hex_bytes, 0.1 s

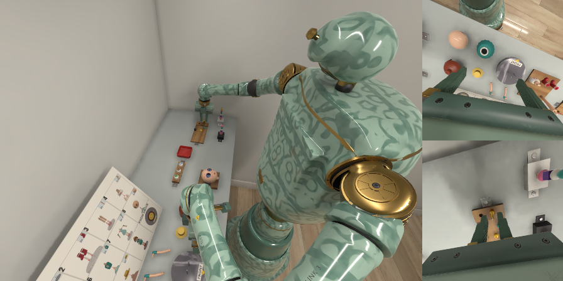R -7 775 994, 1 100 -1, 99 -1 -15, 22. L -10 670 252, 1 100 0, -1 0 -100, 110. Base. Camera 1675, 4 70 72, 100 -5 0

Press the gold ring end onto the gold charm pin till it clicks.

7FC7FD82580D8017FCCD7800800800800800800000800800800
